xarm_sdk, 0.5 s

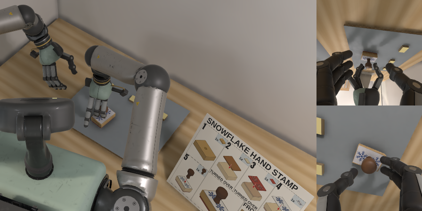R 562 38 85, -1 0 -100, -100 -10 1, 46, tips 0 -33 145, 23 31 147, 0 31 147, -23 103 129. L 589 185 145, -10 -56 -82, 98 -19 1, 68, tips 0 44 145, 23 -42 147, 0 -42 146, -23 -42 147. Base. Camera -543 -383 1603, 61 12 -78, 32 -94 10
right.set_servo_cartesian([561.6, 38.4, 85.5, 179.6, -0.2, -84.5])
right.set_gripper_position(312)
right.move_thumb(0.0, -33.0, 145.2)
right.move_index(23.0, 30.7, 146.6)
right.move_middle(0.0, 31.0, 146.9)
right.move_ring(-23.0, 102.5, 129.2)
left.set_servo_cartesian([589.3, 184.9, 144.6, 179.6, 34.5, 78.7])
left.set_gripper_position(459)
left.move_thumb(0.0, 43.8, 144.9)
left.move_index(23.0, -42.2, 146.5)
left.move_middle(0.0, -41.9, 146.3)
left.move_ring(-23.0, -42.0, 146.5)
base.move(0.0, 0.0, 0.0)

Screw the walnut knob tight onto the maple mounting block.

right.set_servo_cartesian([559.3, 36.4, 85.0, 179.3, 0.0, -59.5])
right.set_gripper_position(54)
right.move_thumb(0.0, -17.4, 145.2)
right.move_index(23.0, 15.4, 146.6)
right.move_middle(0.0, 15.4, 146.9)
left.set_servo_cartesian([589.2, 184.9, 144.3, 179.6, 34.5, 78.7])
left.set_gripper_position(457)
left.move_thumb(0.0, 44.1, 145.2)
left.move_index(23.0, -42.3, 146.3)
left.move_middle(0.0, -41.7, 146.2)
left.move_ring(-23.0, -42.2, 146.3)
base.move(0.0, 0.1, 0.0)
